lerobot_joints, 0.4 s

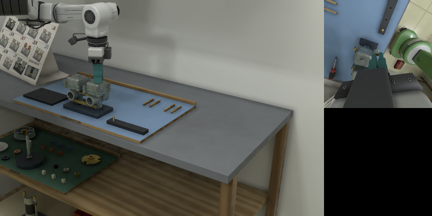R joints -45 72 97 134 -72 -98 -29, 582 -106 166, 0 0 -100, -87 -50 0, 8. Torso joints 534. Base. Camera -581 -1080 705, 78 48 -39, 53 -85 2
{"j1.pos": -45.0, "j2.pos": 71.8, "j3.pos": 96.5, "j4.pos": 134.2, "j5.pos": -72.5, "j6.pos": -97.9, "j7.pos": -28.8, "grip.pos": 8, "t1.pos": 534.1, "forward.pos": 0.0, "left.pos": 0.0, "turn_left.pos": 0.0}

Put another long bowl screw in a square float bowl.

{"j1.pos": -60.6, "j2.pos": 77.2, "j3.pos": 97.5, "j4.pos": 137.5, "j5.pos": -76.1, "j6.pos": -94.6, "j7.pos": -30.1, "grip.pos": 0, "t1.pos": 533.6, "forward.pos": 0.0, "left.pos": -0.3, "turn_left.pos": 0.0}
